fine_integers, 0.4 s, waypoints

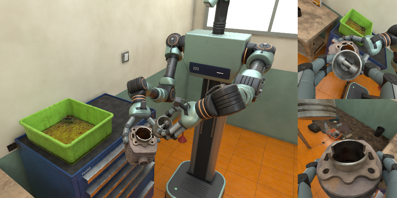R 703 -55 1150, 59 52 -62, 74 -66 15, 111, tips 0 -62 147, 12 67 146, -12 67 147. L 712 40 1258, 3 -79 -61, -87 -33 38, 45, tips 0 32 144, 12 -30 146, -12 -31 146. Camera 1225 307 1651, -75 -48 -46, -54 84 1
70319,-5493,114996,-23652,-11584,-12349,11145,0,-6186,14738,1152,6657,14643,-1151,6682,14656,71188,3954,125814,19978,-11346,5965,4487,0,3158,14430,1152,-2975,14559,-1151,-3105,14577

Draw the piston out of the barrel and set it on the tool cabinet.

65129,-13201,118971,-25491,-8081,-13853,9678,0,-895,14274,1151,1830,14617,-1151,1801,14646,68302,3494,124324,19894,-9265,4216,3034,0,-1403,12176,1151,812,12872,-1152,837,12930
